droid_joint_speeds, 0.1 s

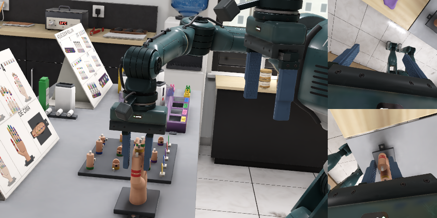R joints 95 -6 -99 55 99 -85 -14, 524 67 125, 0 -1 -100, 96 -28 0, 31. L joints -15 124 33 105 126 -93 31, 379 340 332, 0 0 -100, 0 -100 0, 110. Torso joints 362. Base. Camera 684 1033 512, -20 -94 -27, -98 19 7

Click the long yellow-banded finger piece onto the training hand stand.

[0.05, 0.01, 0.04, 0.01, 0.02, -0.05, 0.00, 0.72, 0.01, 0.00, 0.00, 0.00, 0.00, 0.00, 0.00, 0.00, 0.000, 0.000, 0.000, 0.00]
